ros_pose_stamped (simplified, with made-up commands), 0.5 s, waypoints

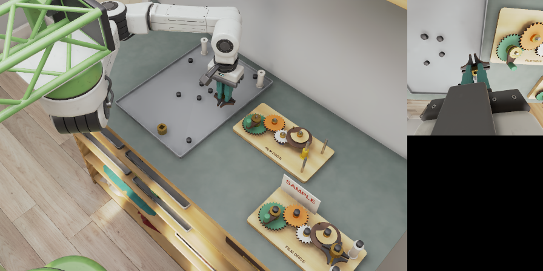R 761 -37 929, 0 0 -100, 24 -97 0, 13. Base. Camera 87 -632 1916, 42 43 -80, 70 -71 -2
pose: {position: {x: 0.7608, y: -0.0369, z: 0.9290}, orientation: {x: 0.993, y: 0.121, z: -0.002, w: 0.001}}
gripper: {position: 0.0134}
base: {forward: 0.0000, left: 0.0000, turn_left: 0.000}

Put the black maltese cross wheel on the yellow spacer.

pose: {position: {x: 0.7921, y: -0.2284, z: 0.9527}, orientation: {x: 0.992, y: 0.126, z: -0.003, w: 0.000}}
gripper: {position: 0.0000}
base: {forward: 0.0001, left: 0.0000, turn_left: 0.000}
